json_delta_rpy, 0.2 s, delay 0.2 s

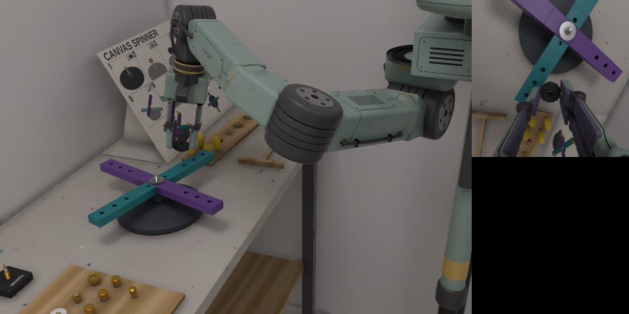R 667 177 118, 17 9 -98, 89 41 19, 32. Camera 37 1022 595, 45 -77 -45, -87 -49 -5

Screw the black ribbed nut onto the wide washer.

{"arm": {"position": {"x": -1.8, "y": 37.9, "z": 3.8}, "rotation": {"roll": -2.4, "pitch": 3.3, "yaw": 12.9}, "grip": 0.19}}
